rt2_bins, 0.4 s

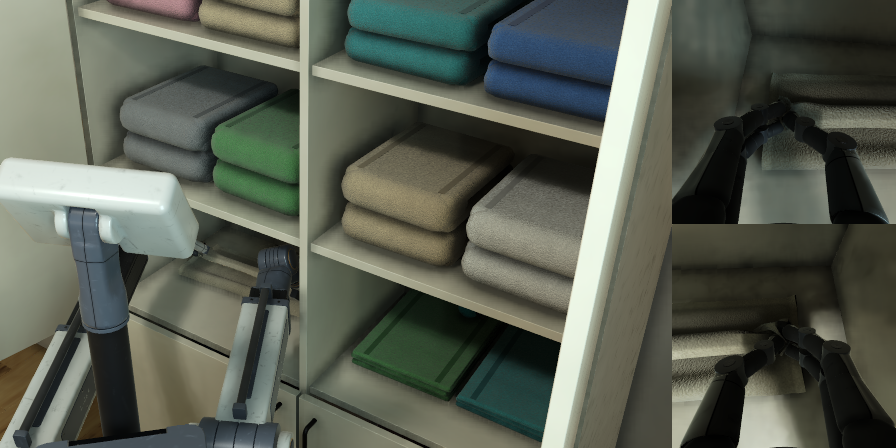R 574 -424 911, 49 -50 -71, -70 -72 2, 0, tips 0 -8 146, 12 6 147, -12 7 148. L 807 -163 914, 51 -48 -71, -69 -73 0, 0, tips 0 8 144, 12 -6 145, -12 -7 146. Camera -979 -85 2026, 84 -20 -51, -21 -98 2

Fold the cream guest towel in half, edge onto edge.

0 138 118 115 118 133 128 255 128 128 128 128 128 128 128 128 128 138 118 114 132 126 128 255 128 128 128 128 128 128 128 128 128
